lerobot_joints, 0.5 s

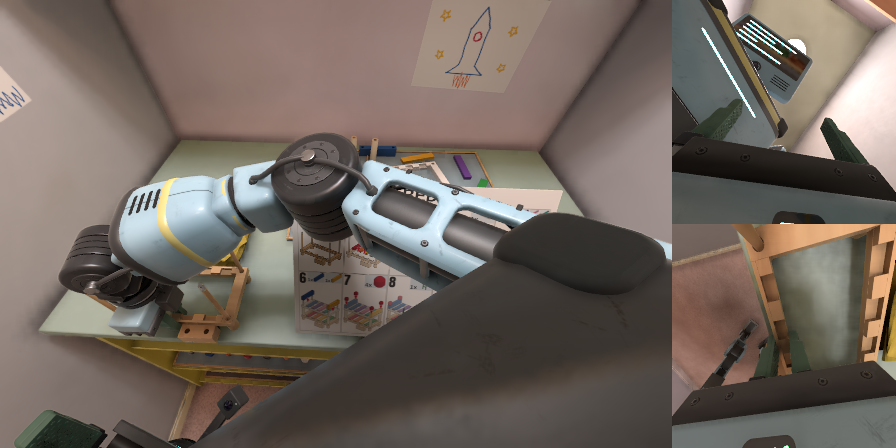R joints 108 -14 -109 59 -85 73 15, 481 129 39, 0 -1 -100, 85 -53 0, 16. L joints 1 6 -28 126 164 -71 27, 225 92 306, 0 -20 98, 77 63 13, 110. Torso joints 440. Base. Head -30 50. Camera 162 -39 547, 56 -32 -77, -50 -87 0
{"right_j1.pos": 107.5, "right_j2.pos": -14.3, "right_j3.pos": -108.6, "right_j4.pos": 58.7, "right_j5.pos": -85.3, "right_j6.pos": 73.0, "right_j7.pos": 15.2, "right_grip.pos": 14, "left_j1.pos": 0.8, "left_j2.pos": 5.8, "left_j3.pos": -27.7, "left_j4.pos": 126.2, "left_j5.pos": 163.7, "left_j6.pos": -71.3, "left_j7.pos": 26.5, "left_grip.pos": 100, "t1.pos": 439.8, "forward.pos": 0.0, "left.pos": 0.0, "turn_left.pos": 0.0, "pan.pos": -30.1, "tilt.pos": 49.9}

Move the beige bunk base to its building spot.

{"right_j1.pos": 107.2, "right_j2.pos": -14.5, "right_j3.pos": -108.9, "right_j4.pos": 58.3, "right_j5.pos": -85.6, "right_j6.pos": 72.6, "right_j7.pos": 15.2, "right_grip.pos": 0, "left_j1.pos": 0.8, "left_j2.pos": 5.8, "left_j3.pos": -27.7, "left_j4.pos": 126.2, "left_j5.pos": 163.7, "left_j6.pos": -71.4, "left_j7.pos": 26.5, "left_grip.pos": 100, "t1.pos": 439.9, "forward.pos": 0.1, "left.pos": 0.1, "turn_left.pos": 0.0, "pan.pos": -30.1, "tilt.pos": 49.9}
